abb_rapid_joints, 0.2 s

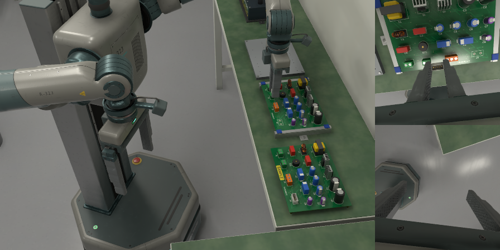R joints 7 123 10 116 128 -90 27, 386 -463 266, 0 0 -100, 0 -100 0, 128. L joints 106 31 -102 105 -77 84 -82, 578 125 76, -1 1 -100, 45 -89 -1, 25. Torso joints 599. Base. Camera 805 -1031 1039, -32 65 -69, 93 37 -7
T_ROB_R: MoveAbsJ [7.1,123.3,10.4,116.5,127.5,-90.0,27.4], vmax, fine, tool0;
T_ROB_R: g_MoveTo 128.0;
T_ROB_L: MoveAbsJ [106.4,31.0,-101.7,104.6,-76.9,84.0,-81.8], vmax, fine, tool0;
T_ROB_L: g_MoveTo 25.0;
Set_torso [598.9];
Set_base [0.0,0.0,0.0];

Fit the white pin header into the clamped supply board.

T_ROB_R: MoveAbsJ [7.2,123.3,10.4,116.4,127.6,-90.0,27.4], vmax, fine, tool0;
T_ROB_L: MoveAbsJ [105.1,23.0,-100.9,96.0,-76.7,83.8,-82.3], vmax, fine, tool0;
T_ROB_L: g_MoveTo 0.0;
